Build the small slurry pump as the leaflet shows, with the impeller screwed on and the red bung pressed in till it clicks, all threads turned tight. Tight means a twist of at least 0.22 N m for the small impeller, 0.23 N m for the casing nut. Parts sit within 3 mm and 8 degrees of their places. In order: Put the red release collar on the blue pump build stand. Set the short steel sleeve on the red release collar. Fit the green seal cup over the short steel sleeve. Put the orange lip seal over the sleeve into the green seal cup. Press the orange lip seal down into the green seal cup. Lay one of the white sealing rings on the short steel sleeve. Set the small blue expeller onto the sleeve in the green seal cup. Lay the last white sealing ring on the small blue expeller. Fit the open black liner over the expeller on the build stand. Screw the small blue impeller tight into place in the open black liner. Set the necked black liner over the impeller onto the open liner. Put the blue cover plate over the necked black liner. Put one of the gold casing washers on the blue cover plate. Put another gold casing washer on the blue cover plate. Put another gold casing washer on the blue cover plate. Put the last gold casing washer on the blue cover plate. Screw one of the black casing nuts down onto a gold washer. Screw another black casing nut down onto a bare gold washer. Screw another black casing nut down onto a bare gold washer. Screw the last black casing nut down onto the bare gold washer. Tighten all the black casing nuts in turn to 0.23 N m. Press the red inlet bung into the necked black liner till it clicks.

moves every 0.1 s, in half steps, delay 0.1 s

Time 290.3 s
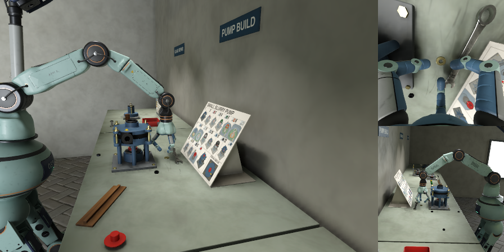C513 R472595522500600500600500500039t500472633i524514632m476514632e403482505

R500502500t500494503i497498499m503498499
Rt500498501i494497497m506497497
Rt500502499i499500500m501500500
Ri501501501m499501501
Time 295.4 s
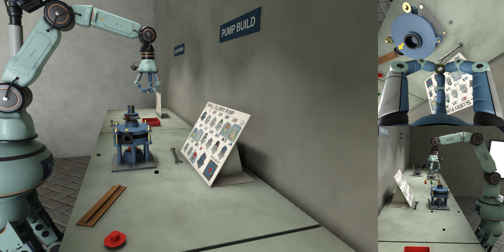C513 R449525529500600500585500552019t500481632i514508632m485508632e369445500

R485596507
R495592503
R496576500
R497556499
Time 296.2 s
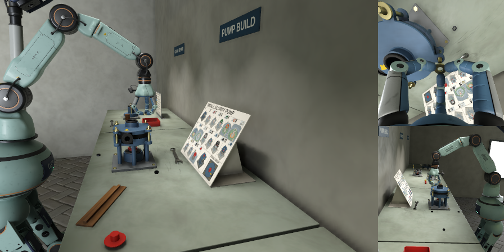C513 R447551530500600500585500552019t500481632i514508632m485507632e374448503

hold
hold
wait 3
R500502500t500505497i495496497m507496496
R499506498t500508495i491494494m510495493
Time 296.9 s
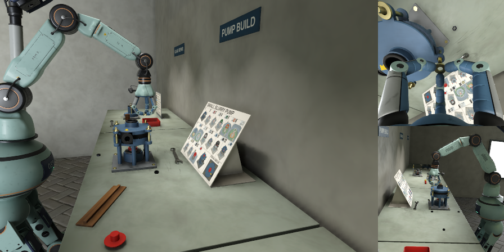C513 R447551530500600500585500552019t500481632i514508632m485507632e374448503

R497508499
R499510498
R500510500
R500510500
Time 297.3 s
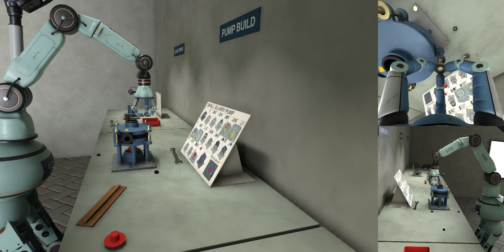C513 R447553529500600500585500552019t500481632i515508633m485507632e374449503

R500510500
R500512500
R500510500
R500506500
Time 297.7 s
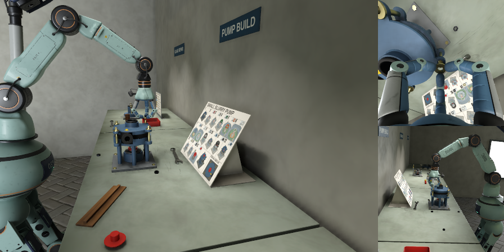C513 R447555529500600500585500552019t500481632i515508633m485507632e375449503

hold
R500502500
R500502500
R500504500
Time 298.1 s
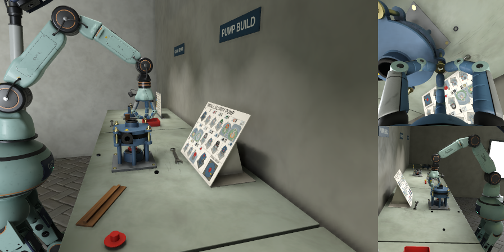C513 R447555529500600500585500552019t500481632i515508633m485507632e375450503

hold
R500502500
R500502500
hold
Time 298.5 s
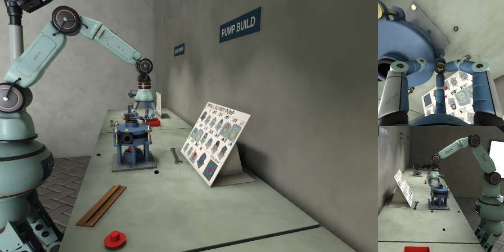C513 R447556529500600500585500552019t500481632i515508633m485507632e376450503

R500504500
R500508500
R500512500
R500512500
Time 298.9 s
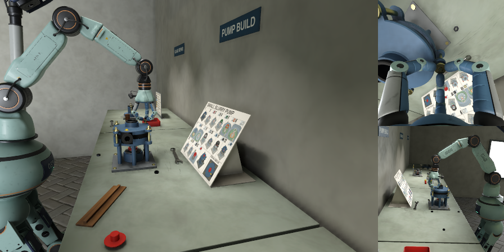C513 R447558529500600500585500552019t500481632i515508633m485507632e376450503

R500512500
R500510500
R500508500
hold
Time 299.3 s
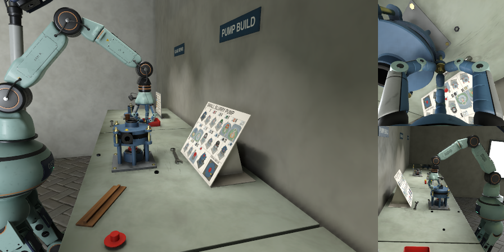C513 R447560529500600500585500552019t500481632i515508633m485507632e377451504

hold
R500500500
Ri490493493m510495493
Rt500504498i495497497m505498497
Rt500501500i499500500m501500500
Rt500498500i502501500m498501500
Rt500495500i504502500m496502500
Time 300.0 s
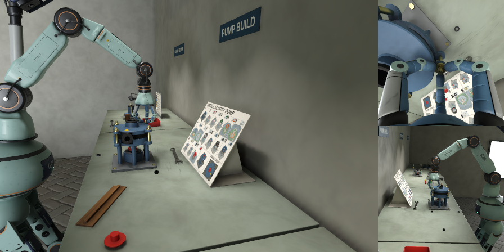C513 R447560529500600500585500552019t500481632i515508633m485507632e377451504

Rt500493500i507504500m493504500
Rt500496500
Ri503503500m497503500
hold
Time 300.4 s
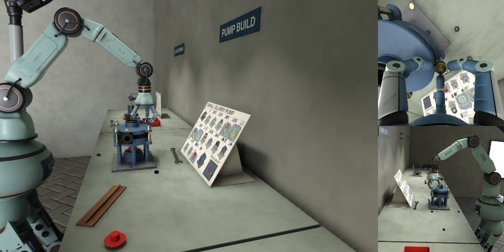C513 R447560529500600500585500552032t500475632i521511633m479511632e377451504

hold
hold
R500496500
R500490500
R497484504
